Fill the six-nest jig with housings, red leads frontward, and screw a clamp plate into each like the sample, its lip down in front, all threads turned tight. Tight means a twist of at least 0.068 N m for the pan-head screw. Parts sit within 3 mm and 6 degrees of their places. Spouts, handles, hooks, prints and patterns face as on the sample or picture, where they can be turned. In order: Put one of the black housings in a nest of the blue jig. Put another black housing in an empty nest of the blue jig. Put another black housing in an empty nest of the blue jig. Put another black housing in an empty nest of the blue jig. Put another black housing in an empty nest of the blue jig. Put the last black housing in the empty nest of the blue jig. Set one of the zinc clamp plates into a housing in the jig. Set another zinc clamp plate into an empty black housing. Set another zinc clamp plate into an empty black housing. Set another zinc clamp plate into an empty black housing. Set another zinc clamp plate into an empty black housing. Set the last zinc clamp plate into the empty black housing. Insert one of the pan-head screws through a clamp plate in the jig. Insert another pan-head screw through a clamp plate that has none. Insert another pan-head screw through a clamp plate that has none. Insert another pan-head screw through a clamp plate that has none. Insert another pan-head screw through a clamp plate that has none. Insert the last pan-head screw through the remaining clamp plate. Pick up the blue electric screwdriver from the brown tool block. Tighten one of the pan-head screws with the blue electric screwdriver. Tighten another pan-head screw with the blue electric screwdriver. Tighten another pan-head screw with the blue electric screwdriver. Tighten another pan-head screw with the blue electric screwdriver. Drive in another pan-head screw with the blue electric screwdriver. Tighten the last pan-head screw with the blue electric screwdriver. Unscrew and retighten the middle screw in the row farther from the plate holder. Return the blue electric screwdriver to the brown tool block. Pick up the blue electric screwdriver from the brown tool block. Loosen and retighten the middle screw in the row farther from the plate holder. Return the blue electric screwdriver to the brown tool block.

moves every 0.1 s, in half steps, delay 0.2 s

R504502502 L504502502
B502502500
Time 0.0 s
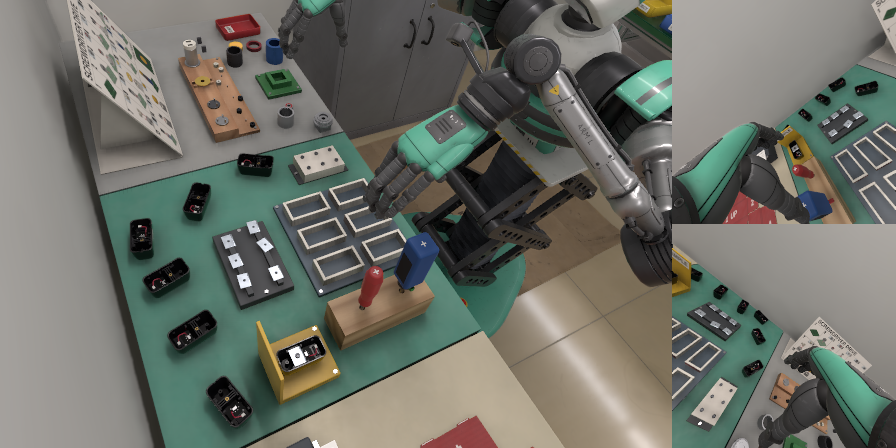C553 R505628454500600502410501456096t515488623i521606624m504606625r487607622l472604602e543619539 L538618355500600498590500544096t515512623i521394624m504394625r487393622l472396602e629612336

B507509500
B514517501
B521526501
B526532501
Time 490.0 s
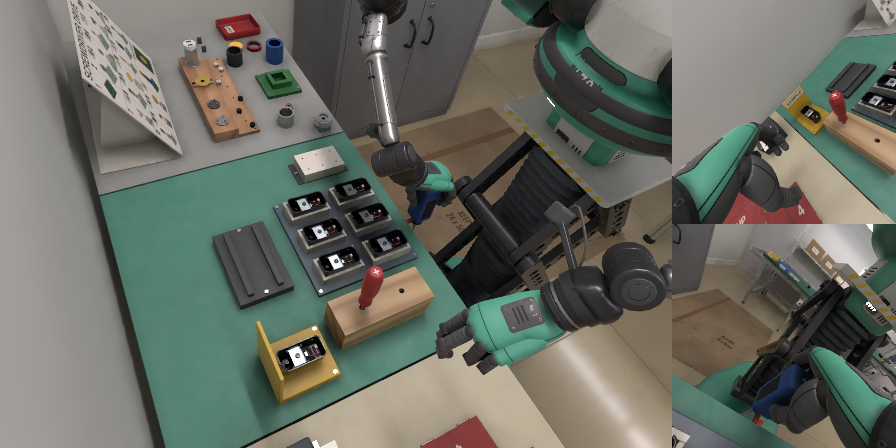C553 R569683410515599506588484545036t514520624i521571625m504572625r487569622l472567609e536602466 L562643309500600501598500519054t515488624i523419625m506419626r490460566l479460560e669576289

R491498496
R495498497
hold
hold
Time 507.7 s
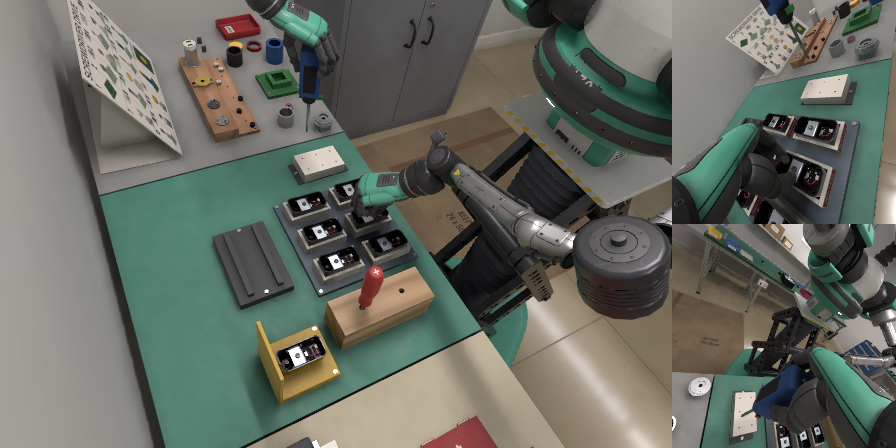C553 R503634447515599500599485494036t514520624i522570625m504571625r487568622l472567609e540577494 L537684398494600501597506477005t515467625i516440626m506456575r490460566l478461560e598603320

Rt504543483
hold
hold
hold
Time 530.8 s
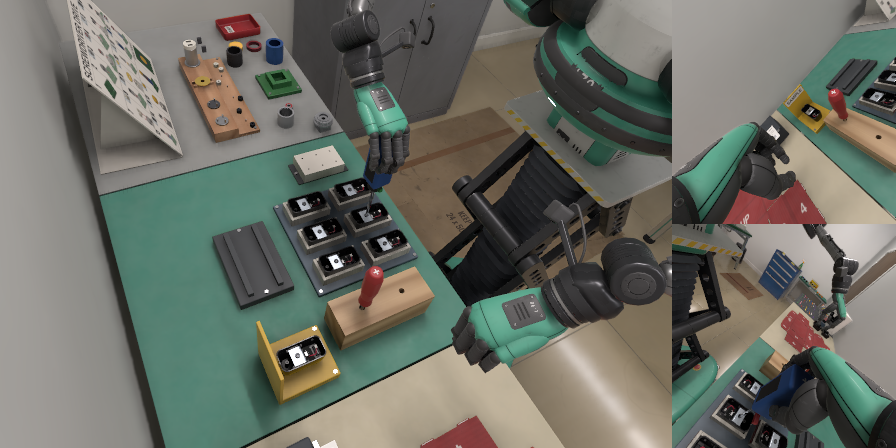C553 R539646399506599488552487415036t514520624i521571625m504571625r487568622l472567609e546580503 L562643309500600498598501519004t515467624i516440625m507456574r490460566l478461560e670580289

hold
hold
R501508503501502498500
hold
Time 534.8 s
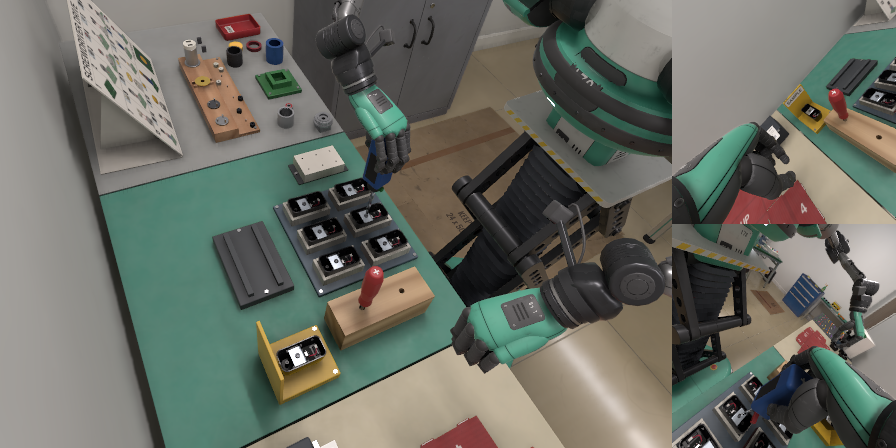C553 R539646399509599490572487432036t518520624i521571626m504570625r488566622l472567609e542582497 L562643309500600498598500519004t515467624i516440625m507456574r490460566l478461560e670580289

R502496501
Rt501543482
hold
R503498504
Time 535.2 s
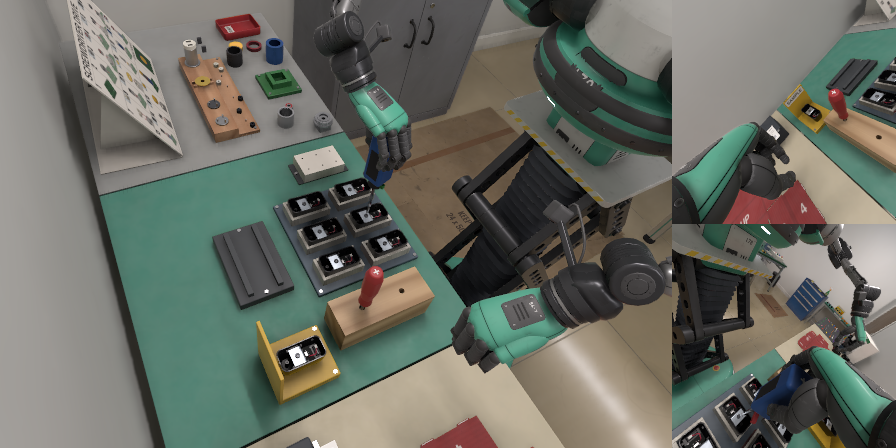C553 R538644399509599490574487435036t518520624i521571626m504570625r488566622l472567609e542581496 L562643309500600498598500519004t515467624i516440625m507456574r490460566l478461560e670580289

R504488502
R504478495e489490481
R509472478500504500500e482486469
R516474454500510500500
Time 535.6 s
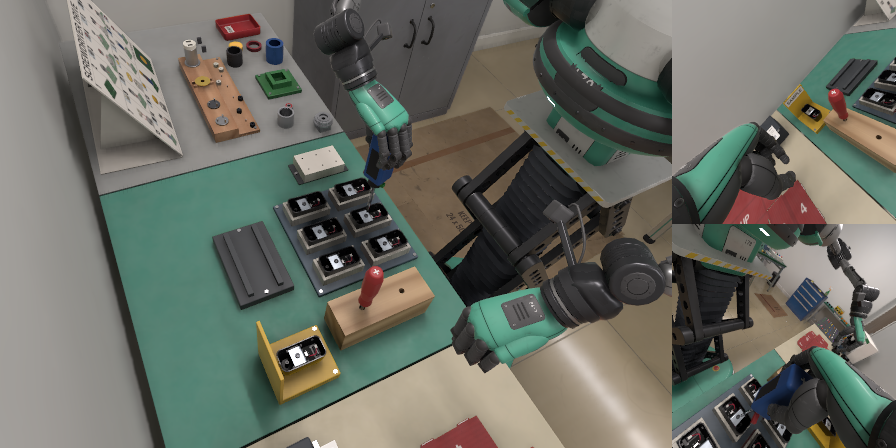C553 R538643399509599490574487434036t517520624i521571626m504571625r488567622l472567609e542581496 L562643309500600498598500519004t515467624i516440625m507456574r490460566l478461560e670580289

R525480426502514501500 L504502502
R529482405502518501500t500543483i499476492
R530484397500520500500e466492406
R530484392500520500500e470488401
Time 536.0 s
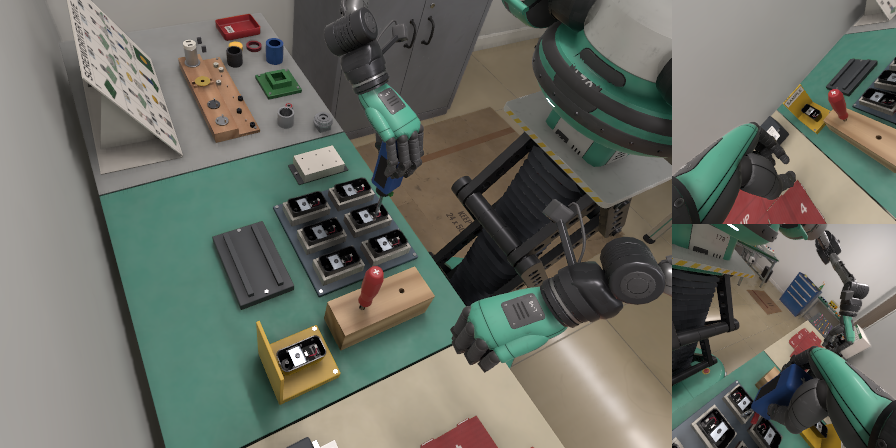C553 R542638387508599491569487429036t517520624i521571626m504571625r488567622l472567609e539578490 L562643309500600498598501519004t515467624i516440625m507456574r490460566l478461560e670580289

R532484393499520502500e477486402
R534488399499520502500e483488398
R526486415497518501500e490492415
R521492434497514501500e496496427
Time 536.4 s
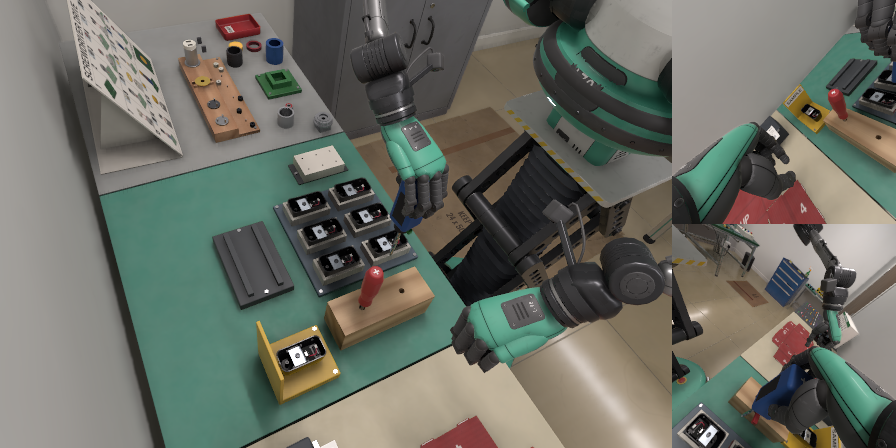C553 R548635364507599490558488419036t516520624i521571626m504571625r487567622l472567609e533575473 L562643309500600498598500519004t515467624i516440625m507456574r490460566l478461560e670580289

R513500460497508501500
R510510480499504502500
R505512494
R503506499500502500500
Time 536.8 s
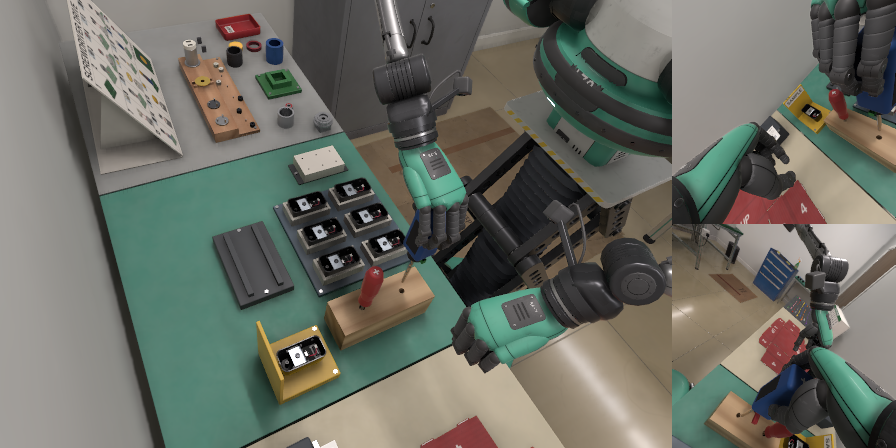C553 R551634352506599489551488415036t516520624i521571626m504571625r487567622l472567609e532571460 L562643309500600498598500519004t515467624i516440625m507456574r490460566l478461560e670580289

hold
hold
hold
R504510502500504500500
R504522500501506498500
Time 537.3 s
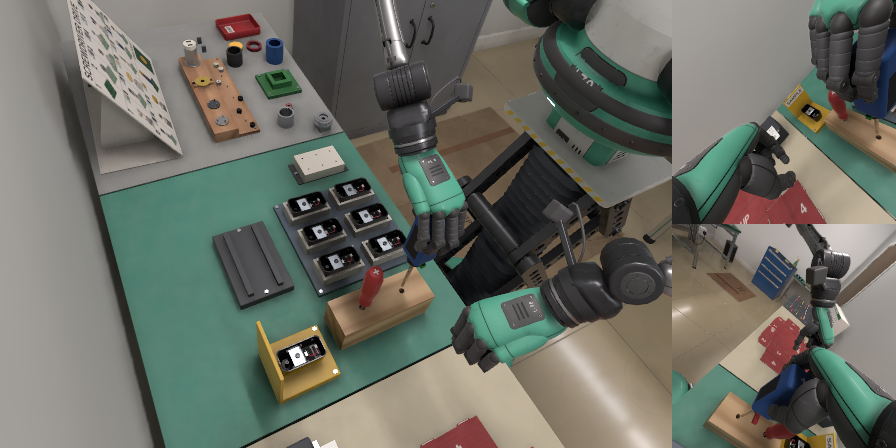C553 R551636351506599489550488414036t516520624i521571626m504571625r487567622l472567609e532572458 L562643309500600498598500519004t515467624i516440625m507456574r490460566l478461560e670580289

R504530500
R504532500500502500500
R504544502
R503558504t500543483e500540482
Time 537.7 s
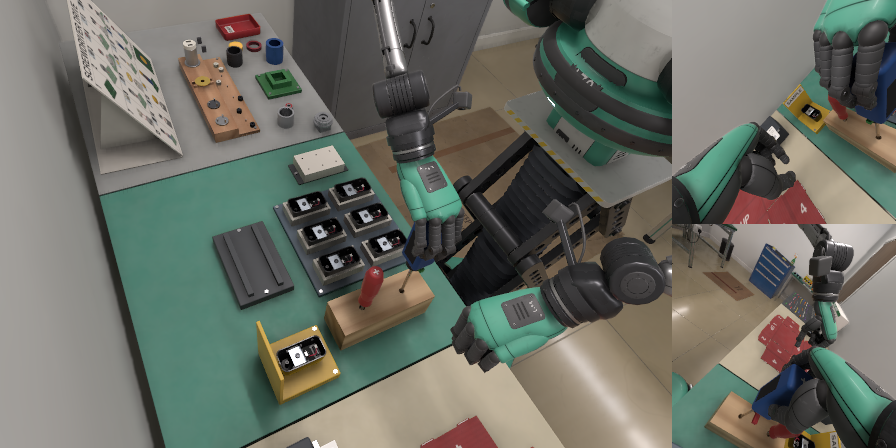C553 R551640351507599490548488413036t516520624i521571626m504571625r487567622l472567609e532573458 L562643309500600498598500519004t515467624i516440625m507456574r490460566l478461560e670580289

R503558504e501540480
R504550502e502538483
R504534502e503534486
R504518502e503528486
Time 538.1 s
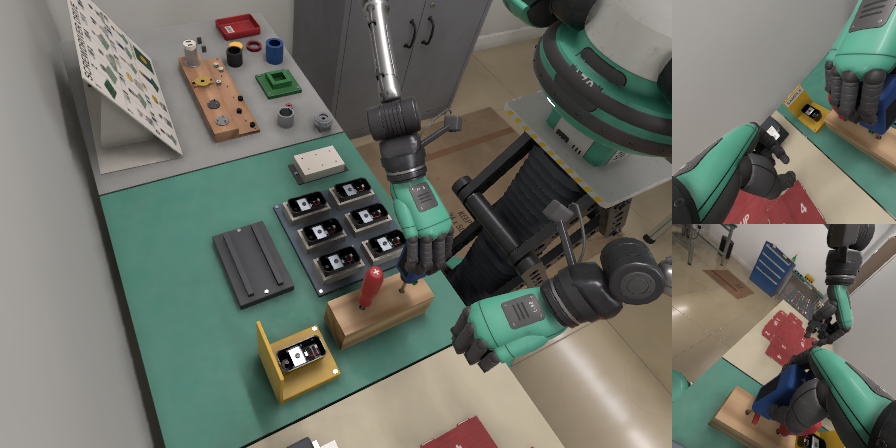C553 R551651351507599490548488413036t515520624i521571626m504571625r487568622l472567609e532579456 L562643309500600498598500519004t515467624i516440625m507456574r490460566l478461560e670580289

R504506502e502518492
Re502516492
hold
hold
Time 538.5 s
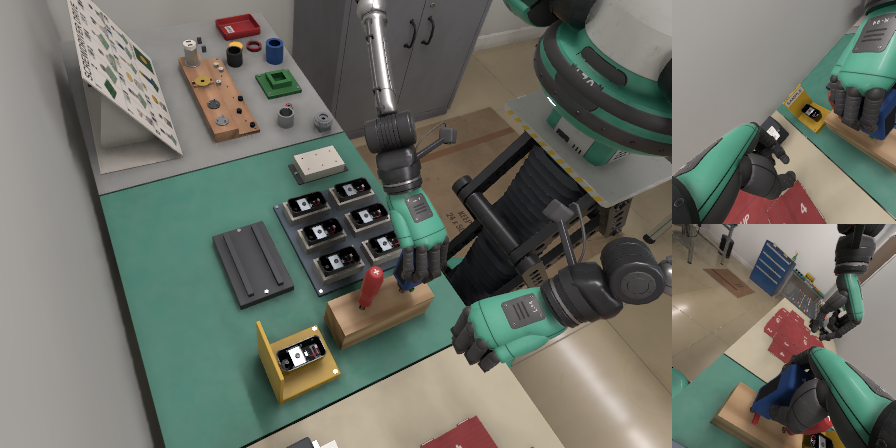C553 R551656351507599490547487413036t515520624i521571626m504571625r487568622l472567609e532581455 L562643309500600498598501519004t515467624i516440625m507456574r490460566l478461560e670580289

R504504502t500533490i500482495m500490497r500495499
Rt500512498i500494499m500497499r500498500
Rt500499500i500501500m500501500r500501500l500501500
Rt500499500r500502500l500502500
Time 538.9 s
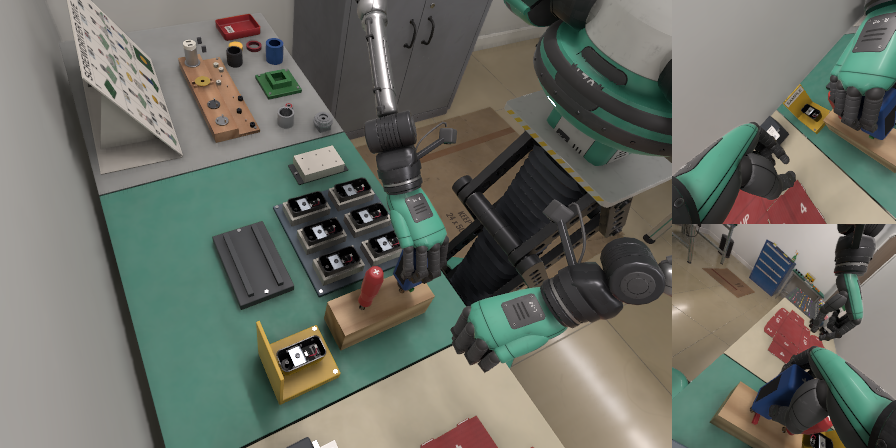C553 R551656351507599490547487413036t515520624i521571626m504571625r487568622l472567609e532581455 L562643309500600498598500519004t515467624i516440625m507456574r490460566l478461560e670580289

Rt500499500i500502500m500502500r500502500l500503500
Rt500499500i500502500m500502500r500502500l500503500
Rt501495499i500506500m500506500r501507500l500507500
Rt501491499i500510500m500511500r501512500l500513500
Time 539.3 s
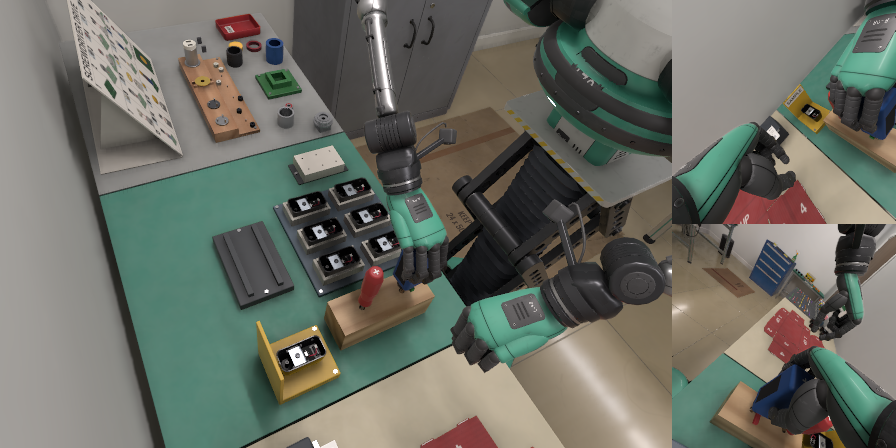C553 R551656351507599490548487413041t514517624i521573626m504573625r487570622l472569609e532581455 L562643309500600498598500519004t515467624i516440625m507456574r490460566l478461560e670580289

Rt501488500i500514500m500515500r501513500l500518500
Rt500492501i500510500m500510500r500512499
Rt500497501m500504500
Ri500501500
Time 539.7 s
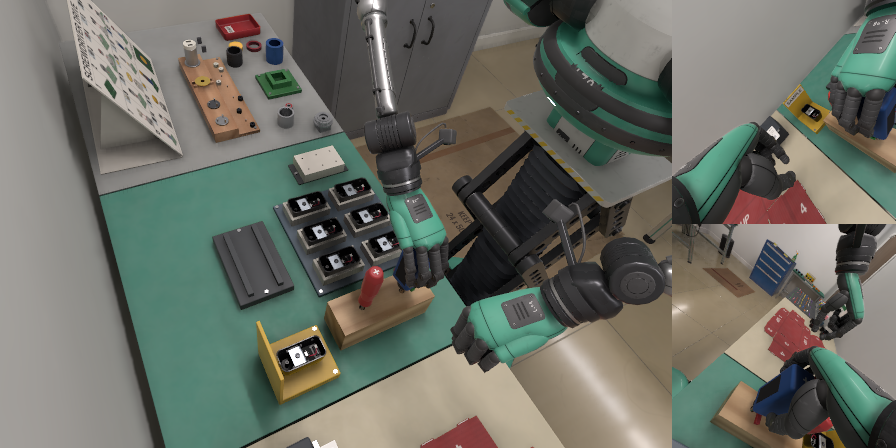C553 R551656351507599490548487413064t515507624i521585626m504586625r488583622l472586610e532582455 L562643309500600498598500519004t515467624i516440625m507456574r490460566l478461560e670580289

R504498502t500501500m500499500r500501500
R504488502
R504474502
R504452502e499486497
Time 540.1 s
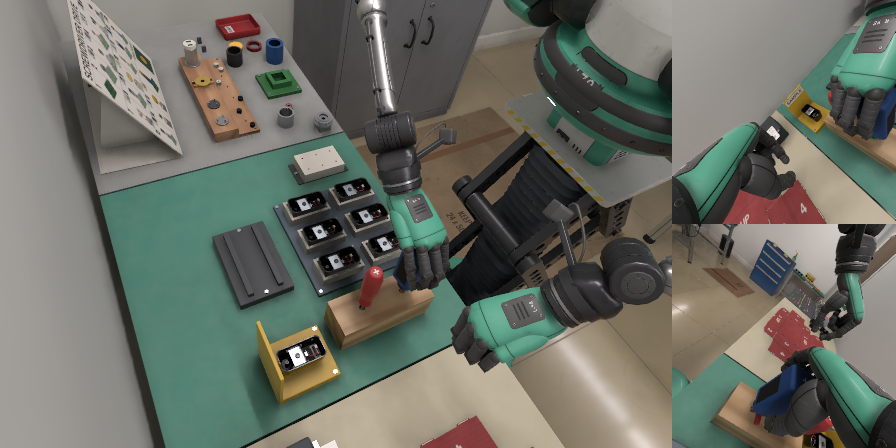C553 R551656351507599490547487413067t515506625i521588626m504588625r488588621l472589609e532582455 L562643309500600498598500519004t515467624i516440625m507456574r490460566l478461560e670580289

R503432504e499476502
R503428504e500476504
R503436504e501482503
R499460511496502505500
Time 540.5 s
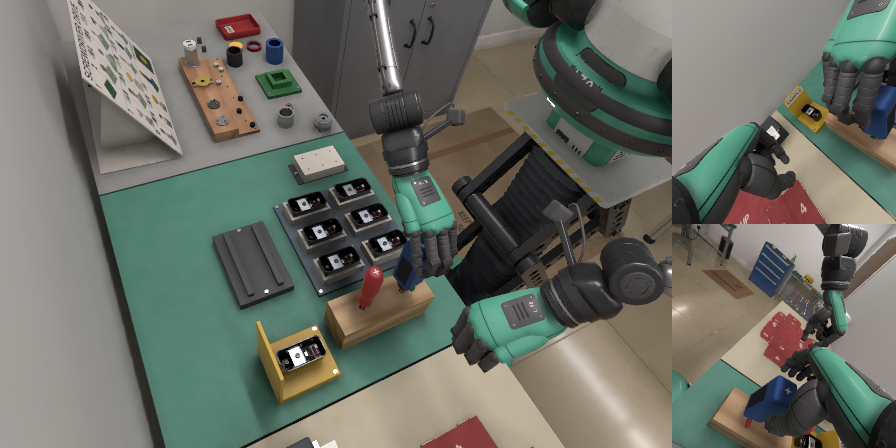C553 R551644351507599489547487413067t515506625i521588626m504588625r488588621l472589609e532576457 L562643309500600498598500519004t515467624i516440625m507456574r490460566l478461560e670580289

R494482522491504509500
R490502535489508514500
R485510544485510517500
R481516553483512521500
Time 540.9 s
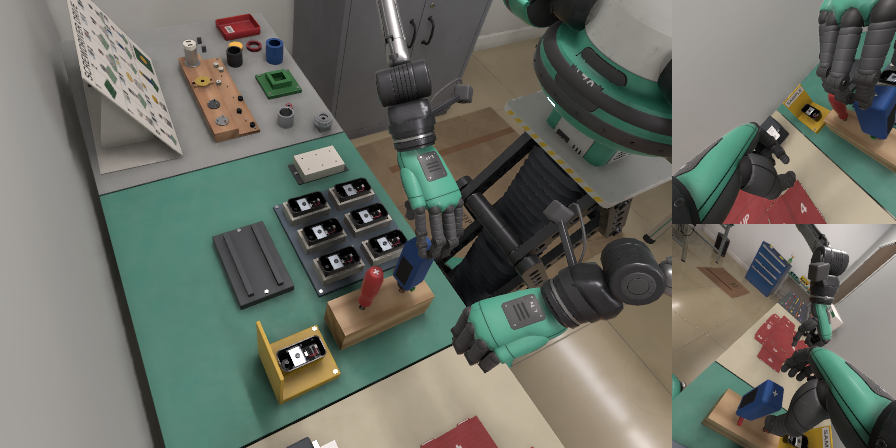C553 R550637353502599485546485412067t515506625i521588626m504588625r488588621l472589609e532571462 L562643309500600498598500519004t515467624i516440625m507456574r490460566l478461560e670580289

R482520556481512524500
R485520557480512523500
R486522556480510523500e517538566
R482522556481512526500
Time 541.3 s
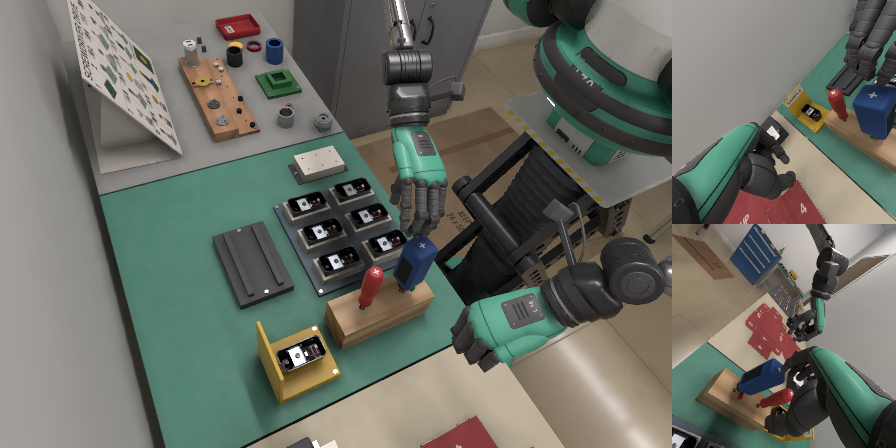C553 R544640364486595472541480411067t515506625i521588626m504588625r488588621l472589609e535567475 L562643309500600498598500519004t515467624i516440625m507456574r490460566l478461560e670580289

R482522556481512526500
R480522555479512525500
R481524553480512523500
R483536549482512523500
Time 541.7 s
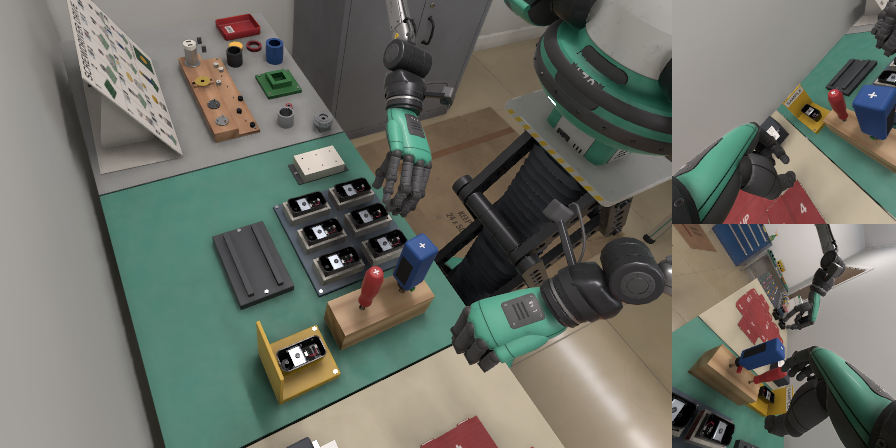C553 R538643375466585460537473411067t515506625i521588626m504588625r488588621l472589609e541580494 L562643309500600498598500519004t515467624i516440625m507456574r490460566l478461560e670580289

R483548543485510522500e536554531
R487560536487508518500e530554517
R492574525492506512500e525564503
R499574515496504507500
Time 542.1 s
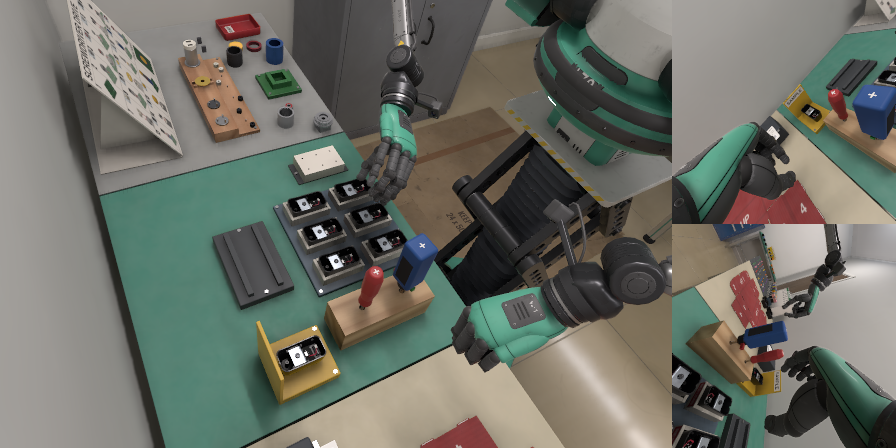C553 R533649384450573454535468412067t515506625i521588626m504588625r488588621l472589609e552592508 L562643309500600498598501519004t515467624i516440625m507456574r490460566l478461560e670580289

R505556509
R504532506
R505516504
hold
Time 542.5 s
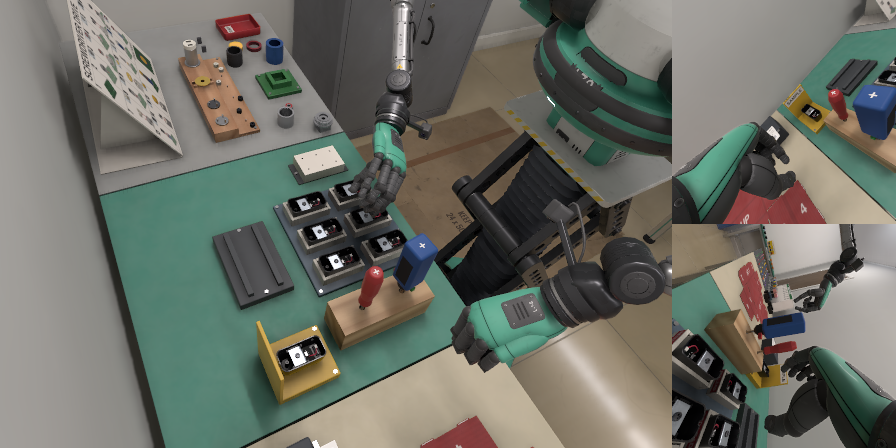C553 R531661387446570453534467412067t515506625i521588626m504588625r488588621l472589609e559603510 L562643309500600498598501519004t515467624i516440625m507456574r490460566l478461560e670580289

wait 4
R503504504
R503506504
hold
hold
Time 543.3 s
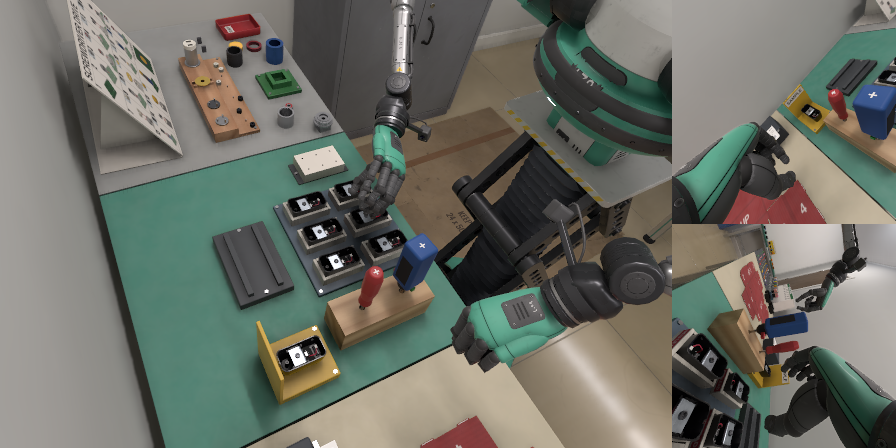C553 R531663387446570453534467412067t515506625i521588626m504588625r488588621l472589609e559605510 L562643309500600498598500519004t515467624i516440625m507456574r490460566l478461560e670580289

hold
R506494505
R510482512
R515464519
R521450526
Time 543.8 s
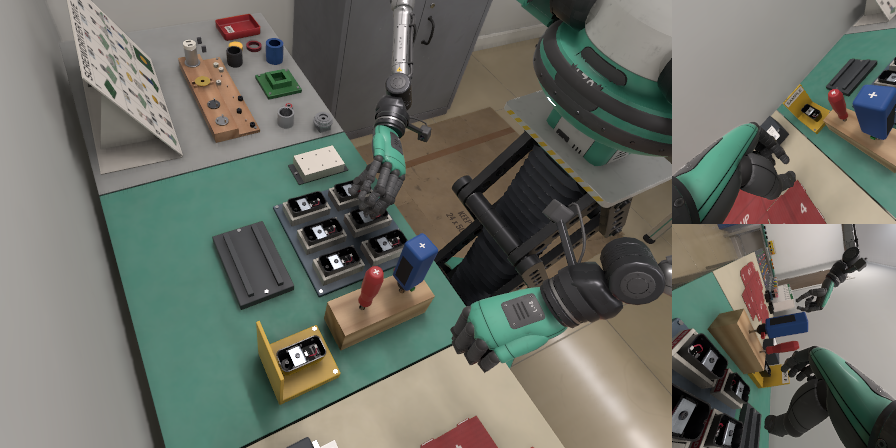C553 R532662387446570453534467412067t515506625i521588626m504588625r488588621l472589609e559604510 L562643309500600498598500519004t515467624i516440625m507456574r490460566l478461560e670580289

R522442528
R522444528
R518458522
R513476515
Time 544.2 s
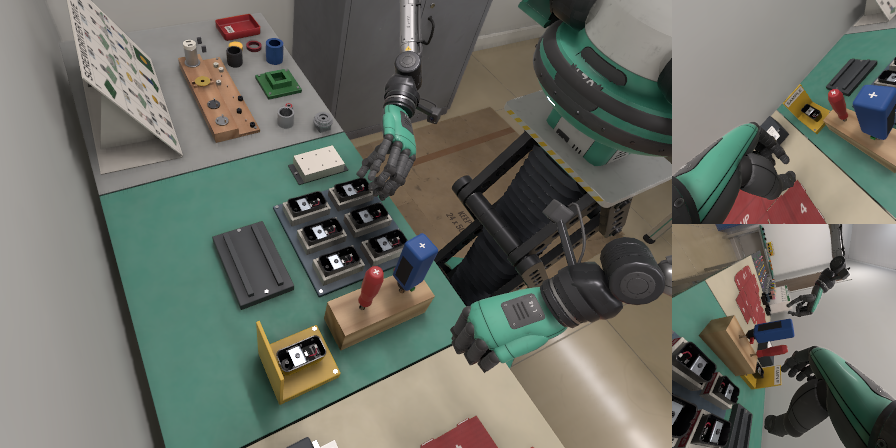C553 R535651391446570453534467412067t515506625i521588626m504588625r488588621l472589609e561595515 L562643309500600498598500519004t515467624i516440625m507456574r490460566l478461560e670580289

R507492508
hold
hold
hold
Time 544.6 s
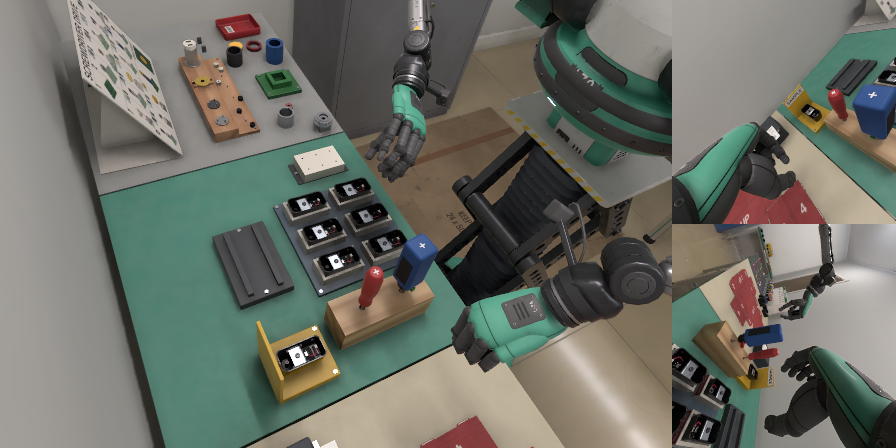C553 R537644394446570453534467412067t515506625i521588626m504588625r488588621l472589609e562589518 L562643309500600498598500519004t515467624i516440625m507456574r490460566l478461560e670580289

hold
Lt500506500i499494500
Lt500512500i499488500
Lt500516500i499483500
Lt500518500i500482500
Lt500514500i500487500
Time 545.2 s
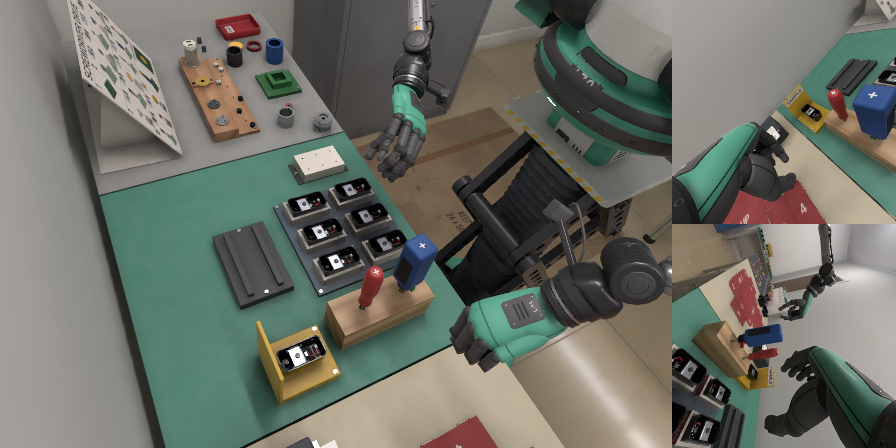C553 R537644394446570453534467412067t515506625i521588626m504588625r488588621l472589609e562589518 L562643309500600498598500519011t515472625i515435625m507456574r490460566l478461560e670580289

hold
Li500497500
hold
hold
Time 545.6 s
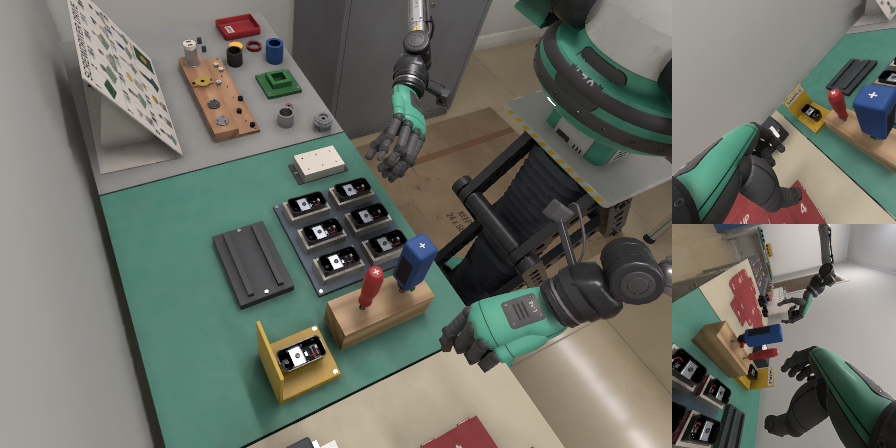C553 R537644394446570453534467412067t515506625i521588626m504588625r488588621l472589609e562589518 L562643309500600498598500519038t515490625i515417625m507456574r490460566l478461560e670580289

hold
hold
hold
hold
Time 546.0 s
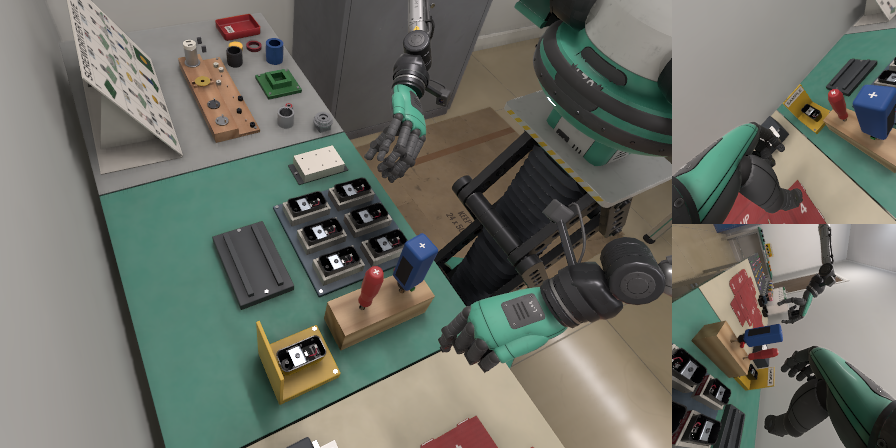C553 R537644394446570453534467412067t515506625i521588626m504588625r488588621l472589609e562589518 L562643309500600498598500519040t515491625i515416625m507456574r490460566l478461560e670580289

hold
hold
hold
hold
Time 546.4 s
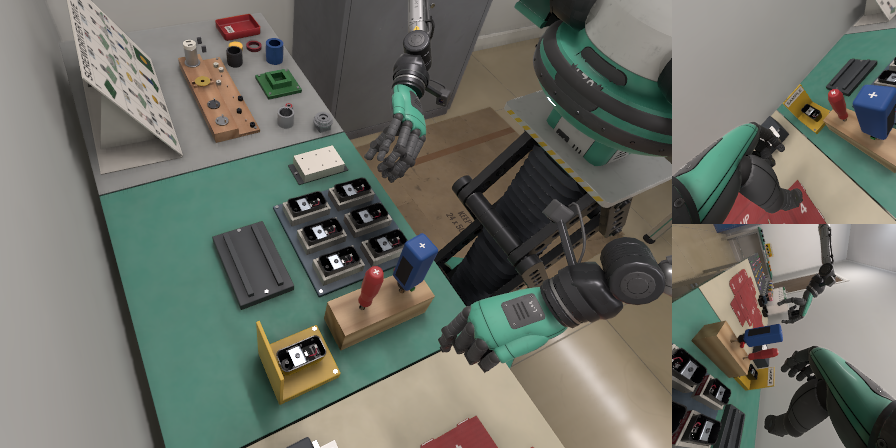C553 R537644394446570453534467412067t515506625i521588626m504588625r488588621l472589609e562589518 L562643309500600498598500519040t515491625i515416625m507456574r490460566l478461560e670580289

done
